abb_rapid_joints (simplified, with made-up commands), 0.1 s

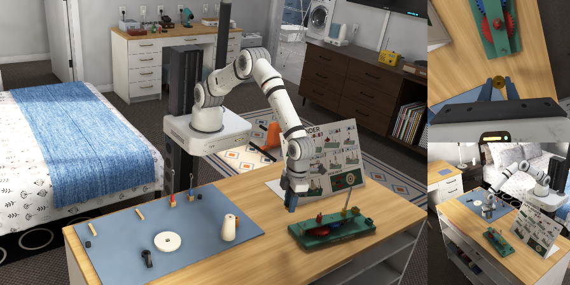R joints 7 47 78 0 54 -76, 700 -75 999, 0 -1 -100, 94 -35 1, 28. Torso joints 594. Base. Camera 1436 -959 1811, -71 52 -47, 56 83 8
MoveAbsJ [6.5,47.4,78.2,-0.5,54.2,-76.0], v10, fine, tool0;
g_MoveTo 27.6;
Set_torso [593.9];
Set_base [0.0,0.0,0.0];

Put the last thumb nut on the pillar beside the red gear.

MoveAbsJ [2.9,51.9,70.7,-0.3,57.0,-72.5], v300, fine, tool0;
g_MoveTo 0.0;
Set_base [-0.1,0.0,0.0];
